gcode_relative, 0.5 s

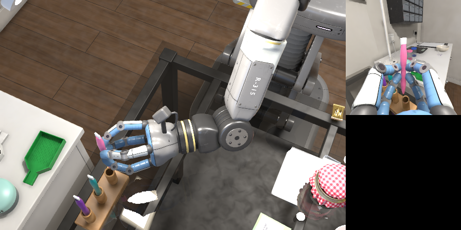R 618 -179 155, 60 -80 -1, -52 -38 -76, 14, tips 0 -14 122, 14 0 122, 0 14 121, -14 0 122. Camera 815 63 838, -41 -22 -89, -44 90 -2

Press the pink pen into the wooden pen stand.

G91 G1 X5.5 Y-4.0 Z-3.3 A-4.6 B2.5 C4.8 S0.0
M100 (index) 0.0 0.0 -1.0
